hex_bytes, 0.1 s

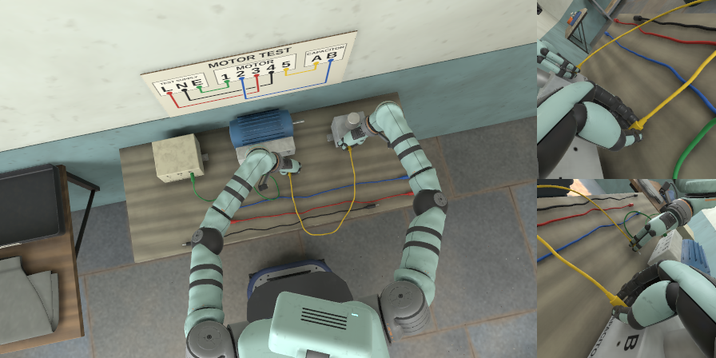R 230 1420 407, 1 100 -3, -97 0 -25, 6, tips 13 32 103, 18 51 105, 3 51 105. L 34 1463 329, 0 100 0, -99 0 -13, 6, tips 12 -28 104, 18 -46 105, 3 -47 106. Base. Camera 1485, -3 98 21, 100 3 0

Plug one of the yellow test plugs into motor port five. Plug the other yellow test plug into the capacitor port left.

800800800800800800FFF8008008008008008008008008008097E97787FD8037C0FFF800800800800800800800800800800800800
